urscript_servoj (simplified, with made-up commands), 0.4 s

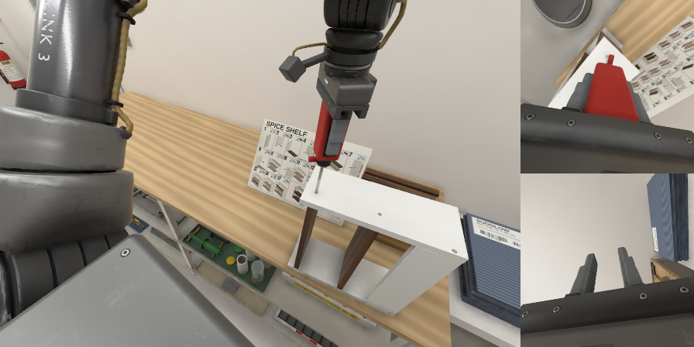R joints 88 141 -132 129 32 12 -25, 246 -611 320, 99 -15 0, 0 0 -100, 32. L joints 145 19 -118 107 -67 45 124, 457 159 475, 3 0 -100, 77 64 2, 42. Torso joints 854. Base. Head 38 42. Camera 112 50 696, 59 46 -67, 61 -79 0
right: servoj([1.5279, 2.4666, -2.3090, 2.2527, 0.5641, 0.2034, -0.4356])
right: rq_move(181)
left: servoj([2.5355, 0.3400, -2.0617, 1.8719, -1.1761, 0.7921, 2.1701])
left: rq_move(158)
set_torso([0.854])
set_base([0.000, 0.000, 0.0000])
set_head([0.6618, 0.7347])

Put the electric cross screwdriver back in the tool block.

right: servoj([1.5248, 2.4711, -2.3071, 2.2539, 0.5648, 0.2076, -0.4341])
left: servoj([2.5585, 0.3236, -2.0675, 1.8370, -1.2056, 0.8411, 2.1234])
left: rq_move(181)
set_base([0.000, 0.000, -0.0001])
